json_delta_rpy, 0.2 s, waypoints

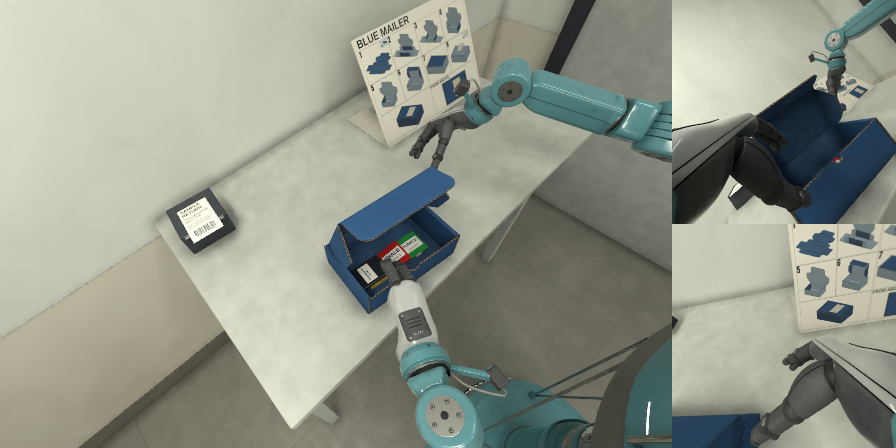R 632 -212 125, 4 71 -70, 76 -48 -44, 95, tips 15 -8 124, 21 101 126, 4 102 125. L 475 95 141, 48 -40 -78, -70 37 -62, 71, tips 15 -4 125, 21 -89 126, 4 -89 125. Base. Camera 366 301 675, 45 -36 -82, -73 -68 -10

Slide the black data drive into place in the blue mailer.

{"right": {"position": {"x": -0.8, "y": 0.3, "z": -0.2}, "grip": 0.98, "thumb": {"thumb_x": -0.1, "thumb_y": -0.1, "thumb_z": 0.3}, "index": {"index_x": 0.2, "index_y": 0.5, "index_z": -0.3}, "middle": {"middle_x": 0.0, "middle_y": 0.3, "middle_z": -0.4}}, "left": {"position": {"x": 13.9, "y": -7.6, "z": -5.0}, "rotation": {"roll": 5.9, "pitch": -1.1, "yaw": -5.6}, "grip": 0.74, "thumb": {"thumb_x": 0.1, "thumb_y": -0.1, "thumb_z": 0.0}, "index": {"index_x": 0.0, "index_y": -0.2, "index_z": 0.0}, "middle": {"middle_x": 0.0, "middle_y": -0.7, "middle_z": 0.0}}, "base": {"forward": 0.3, "left": 0.1, "turn_left": 0.0}}
